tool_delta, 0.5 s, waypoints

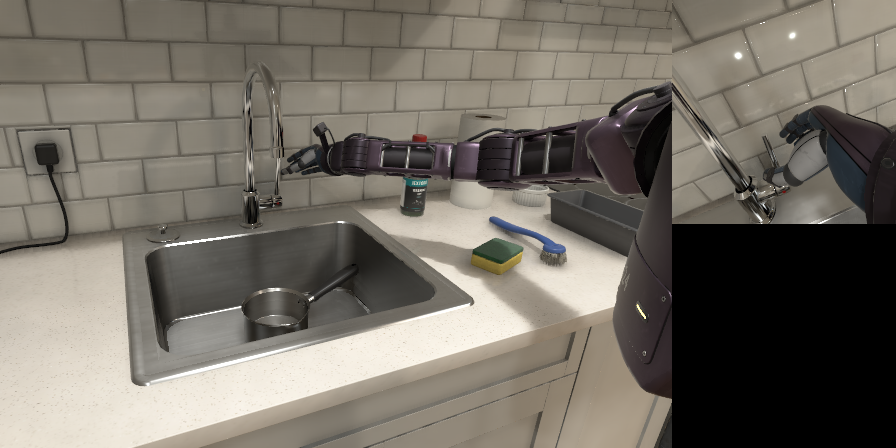R -93 271 984, -87 46 19, 16 -12 98, 46, tips 13 10 105, 17 69 106, 3 68 105, -11 69 102, -23 71 91. Camera 581, 1 38 92, 100 -3 0

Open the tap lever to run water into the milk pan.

R515488543500500500501t500500500m500500500r500500500l500500500
